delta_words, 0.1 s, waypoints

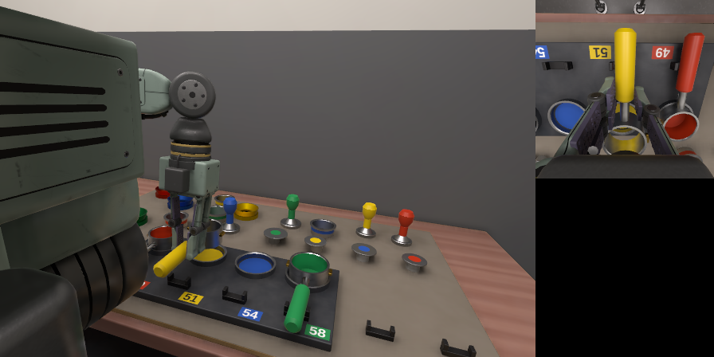R -126 250 449, -4 100 -9, -96 -1 29, 23. Base. Camera 336, 2 27 96, 100 -6 0

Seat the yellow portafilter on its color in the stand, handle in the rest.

R right 4 down 16 near 2 tipaway 0 close 10 B500500500
